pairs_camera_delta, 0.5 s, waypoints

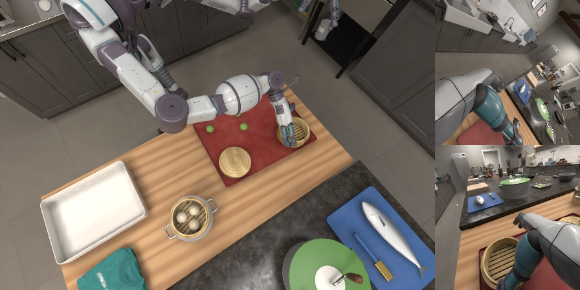R 363 -92 1019, 61 34 71, -13 93 -34, 119, tips 21 -44 130, 30 159 130, 6 160 132. L 380 -487 814, -28 96 -5, -94 -29 -20, 119, tips 21 14 152, 30 -130 154, 6 -130 154. Base. Camera 996, 0 -38 -92

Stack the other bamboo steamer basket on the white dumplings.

R: position x=+7 y=+6 z=+16 thumb thumb_x=+0 thumb_y=+6 thumb_z=+6 index index_x=+0 index_y=-7 index_z=+7 middle middle_x=+0 middle_y=-8 middle_z=+6 | L: position x=+0 y=+0 z=+0 rotation rx=+0.1 ry=+0.3 rz=+0.4 thumb thumb_x=+0 thumb_y=+0 thumb_z=+0 | base forward=+0 left=+0 turn_left=+0.0
